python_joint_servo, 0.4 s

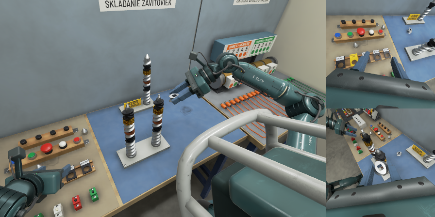R joints 125 55 -97 99 -47 62 -24, 477 -129 278, 28 71 -64, 93 -36 0, 38. L joints 135 88 -118 130 -97 56 24, 452 296 144, 70 -28 -66, -37 -93 1, 62. Torso joints 210. Base. Camera 61 175 651, 65 -41 -64, -48 -87 7
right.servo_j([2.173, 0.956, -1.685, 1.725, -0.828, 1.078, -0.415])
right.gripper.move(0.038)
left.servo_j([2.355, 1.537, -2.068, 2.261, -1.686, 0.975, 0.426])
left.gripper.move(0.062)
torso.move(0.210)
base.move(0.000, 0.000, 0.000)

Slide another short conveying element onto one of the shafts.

right.servo_j([2.181, 0.929, -1.677, 1.697, -0.822, 1.087, -0.409])
right.gripper.move(0.028)
left.servo_j([2.354, 1.539, -2.069, 2.261, -1.686, 0.974, 0.424])
